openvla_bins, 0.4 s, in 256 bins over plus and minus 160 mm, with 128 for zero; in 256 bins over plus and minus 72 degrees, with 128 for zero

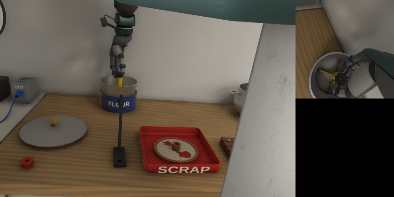R -102 -94 895, 16 98 -10, -42 15 89, 37, tips 15 21 124, 24 73 125, 6 73 125. Camera 384, 9 -93 -37

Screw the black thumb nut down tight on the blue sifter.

125 128 127 136 51 88 98 128 128 128 128 128 128 128 128 128
